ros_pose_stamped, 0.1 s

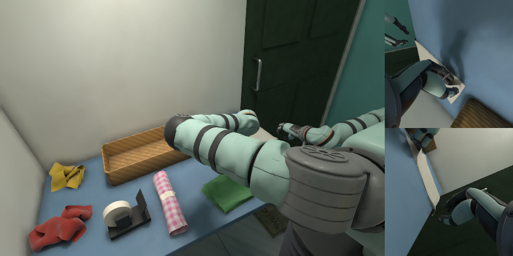R 489 -168 811, 55 -23 -80, 83 24 50, 19, tips 13 23 105, 18 55 105, 4 55 106. L 553 55 812, 67 35 -66, 0 88 47, 18, tips 13 -24 104, 17 -55 105, 3 -55 105. Base. Camera -24 461 1370, 77 -30 -56, -41 -91 -8
right_pose: {position: {x: 0.4894, y: -0.1676, z: 0.8106}, orientation: {x: 0.609, y: 0.729, z: 0.091, w: 0.300}}
right_gripper: {position: 0.0189}
right_thumb: {thumb_x: 0.0128, thumb_y: 0.0235, thumb_z: 0.1048}
right_index: {index_x: 0.0180, index_y: 0.0551, index_z: 0.1050}
right_middle: {middle_x: 0.0038, middle_y: 0.0550, middle_z: 0.1056}
left_pose: {position: {x: 0.5531, y: 0.0551, z: 0.8121}, orientation: {x: 0.088, y: 0.906, z: 0.228, w: 0.346}}
left_gripper: {position: 0.0184}
left_thumb: {thumb_x: 0.0129, thumb_y: -0.0240, thumb_z: 0.1042}
left_index: {index_x: 0.0175, index_y: -0.0551, index_z: 0.1052}
left_middle: {middle_x: 0.0034, middle_y: -0.0549, middle_z: 0.1054}
base: {forward: 0.0000, left: 0.0000, turn_left: 0.000}

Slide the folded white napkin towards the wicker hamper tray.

right_pose: {position: {x: 0.4841, y: -0.1718, z: 0.8142}, orientation: {x: 0.604, y: 0.731, z: 0.097, w: 0.301}}
right_gripper: {position: 0.0188}
right_thumb: {thumb_x: 0.0130, thumb_y: 0.0236, thumb_z: 0.1048}
right_index: {index_x: 0.0180, index_y: 0.0554, index_z: 0.1055}
right_middle: {middle_x: 0.0038, middle_y: 0.0557, middle_z: 0.1050}
left_pose: {position: {x: 0.5429, y: 0.0602, z: 0.8180}, orientation: {x: 0.080, y: 0.908, z: 0.226, w: 0.344}}
left_gripper: {position: 0.0183}
left_thumb: {thumb_x: 0.0128, thumb_y: -0.0242, thumb_z: 0.1042}
left_index: {index_x: 0.0175, index_y: -0.0550, index_z: 0.1052}
left_middle: {middle_x: 0.0036, middle_y: -0.0557, middle_z: 0.1052}
base: {forward: 0.0000, left: -0.0001, turn_left: 0.000}
